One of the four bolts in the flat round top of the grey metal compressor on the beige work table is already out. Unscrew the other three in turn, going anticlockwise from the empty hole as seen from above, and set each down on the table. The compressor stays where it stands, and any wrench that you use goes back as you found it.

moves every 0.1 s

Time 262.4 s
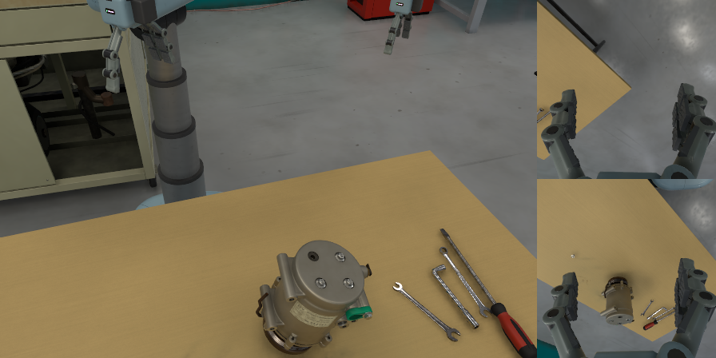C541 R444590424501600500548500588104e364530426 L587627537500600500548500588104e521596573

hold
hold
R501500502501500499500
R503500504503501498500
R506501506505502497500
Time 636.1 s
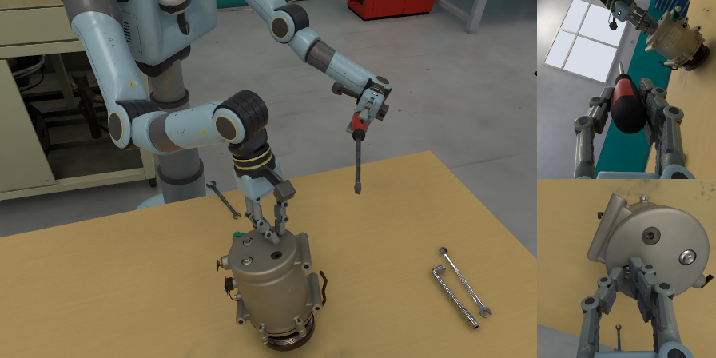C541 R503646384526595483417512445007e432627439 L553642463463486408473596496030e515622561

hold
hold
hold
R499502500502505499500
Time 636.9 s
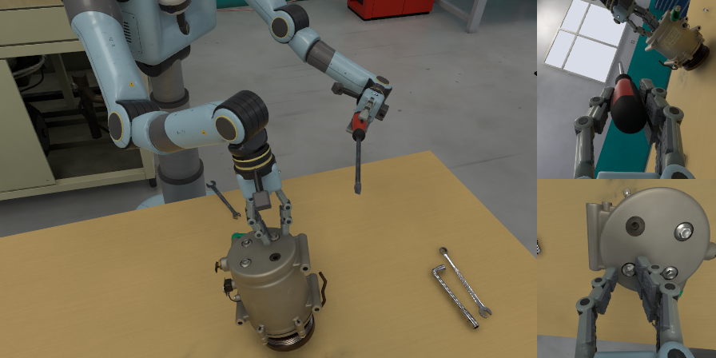C541 R503646384526595484403525493023e432627439 L553642463463486408473596496030e515622561

R499501500516562490500
R500500500515562490500
R500500500515561490500
R500500500515560490500
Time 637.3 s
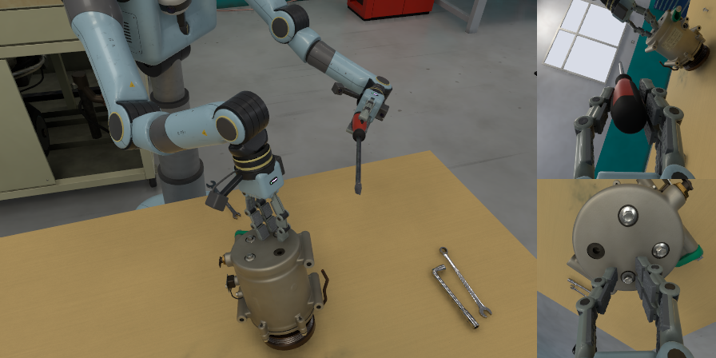C541 R503647384525595483429530564023e432627439 L553642463463486408473596496030e515622561

R499499500516560489500
R499499500516561489500
R500499499516561489500
R500499500516561490500
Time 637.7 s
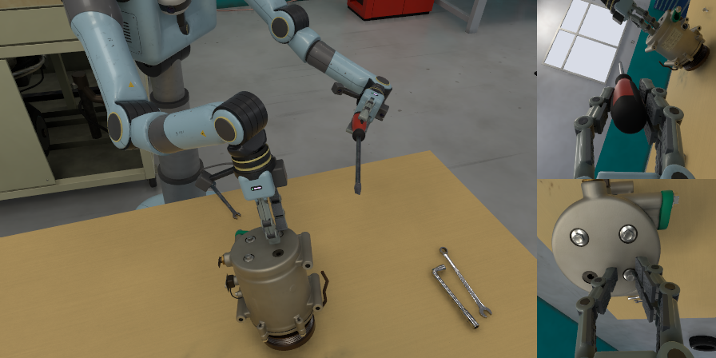C541 R503646384526595483515513598023e432627439 L553642463463486408473596496030e515622561

R499500501516561490500
R499500501515561490500
R499500500515560490500
R499500501516560489500
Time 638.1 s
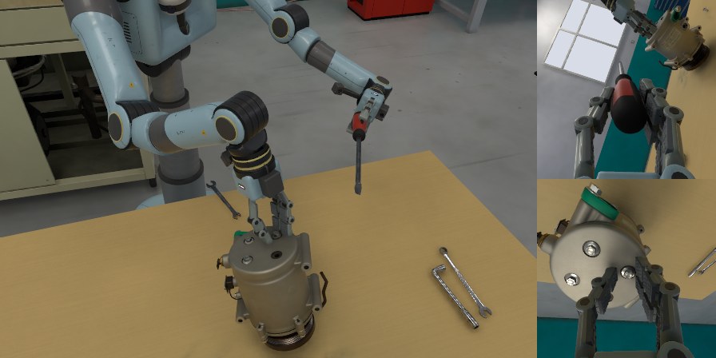C541 R503647384525595483577491563023e432627439 L553642463463486408473596496030e515622561

R499500501516561489500
R499500501516561490500
R500500501516560490500
R500499501516560489500
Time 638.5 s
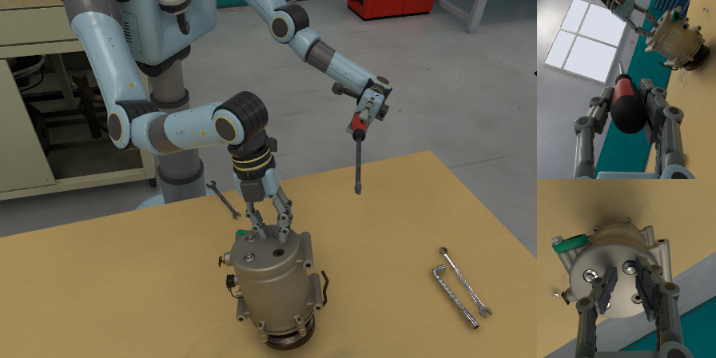C541 R502647384525595483594472482023e432627439 L553642463463486408473596496030e515622561

R500499501515561489500
R500500500515561490500
R500500501516561490500
R500500501515557490500
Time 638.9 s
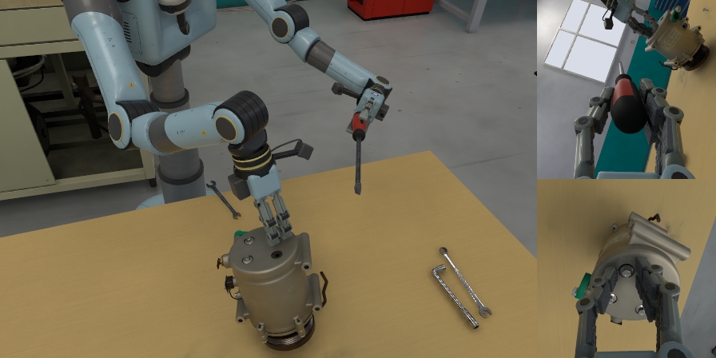C541 R503647384525595483544473414023e432627439 L553642463463486408473596496030e515622561

R500500501510537493500
R500500500504516497500
hold
hold
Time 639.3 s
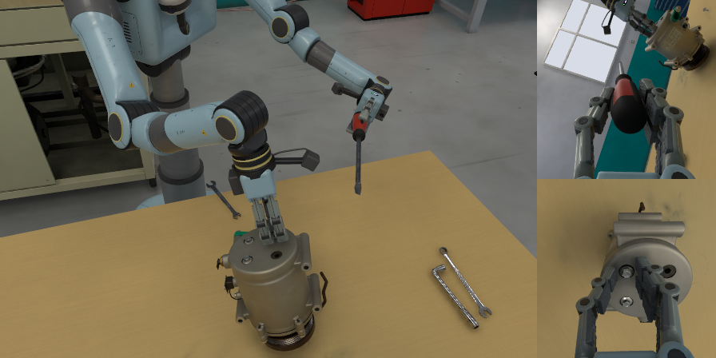C541 R503647384525595483501482402023e432628439 L553642463463486408473596496030e515622561

hold
R501500501
R501500501500499500490
R501500501500499500490
R501500500501500500485
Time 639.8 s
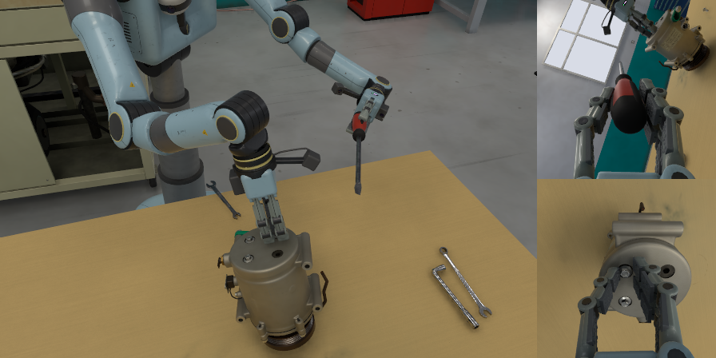C541 R503647384525595483502482402014e432627439 L553642463463486408473596496030e515622561

hold
R500500500500500500500
hold
R500500500499496500500
